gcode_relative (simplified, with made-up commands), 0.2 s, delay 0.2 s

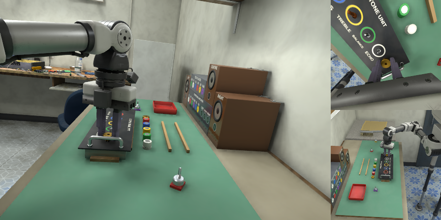R 593 -148 66, 0 -1 -100, 88 -47 0, 25. Base. Camera 579 -616 272, 29 92 -27, 95 -27 12

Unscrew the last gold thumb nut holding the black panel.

G91 G1 X0.1 Y0.0 Z1.1 A-0.2 B0.0 C24.0 S0.0
